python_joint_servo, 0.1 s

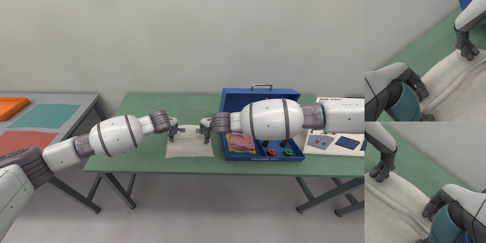R joints 108 43 -115 108 -145 53 -95, 722 -131 20, 0 0 -100, 99 10 1, 53, tips 21 19 153, 30 93 155, 6 92 154. L joints 77 37 -74 105 30 -70 61, 727 55 20, 0 0 -100, -99 15 0, 38, tips 22 -28 153, 30 -88 154, 5 -85 154. Torso joints 480. Base. Head 0 44. Camera 197 0 647, 72 0 -69, 0 -100 0
right.servo_j([1.893, 0.758, -2.013, 1.877, -2.525, 0.919, -1.662])
right.gripper.move(0.053)
right.move_thumb(0.021, 0.019, 0.153)
right.move_index(0.030, 0.093, 0.155)
right.move_middle(0.006, 0.092, 0.154)
left.servo_j([1.348, 0.654, -1.299, 1.831, 0.515, -1.215, 1.066])
left.gripper.move(0.038)
left.move_thumb(0.022, -0.028, 0.153)
left.move_index(0.030, -0.088, 0.154)
left.move_middle(0.005, -0.085, 0.154)
torso.move(0.480)
base.move(0.000, 0.000, 0.000)
head.move(0.000, 0.767)

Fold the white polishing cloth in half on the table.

right.servo_j([1.889, 0.755, -2.014, 1.871, -2.529, 0.916, -1.661])
right.gripper.move(0.048)
right.move_thumb(0.022, 0.025, 0.153)
left.servo_j([1.345, 0.651, -1.300, 1.823, 0.513, -1.209, 1.064])
left.gripper.move(0.032)
left.move_thumb(0.022, -0.030, 0.153)
left.move_index(0.030, -0.085, 0.154)
left.move_middle(0.005, -0.080, 0.154)
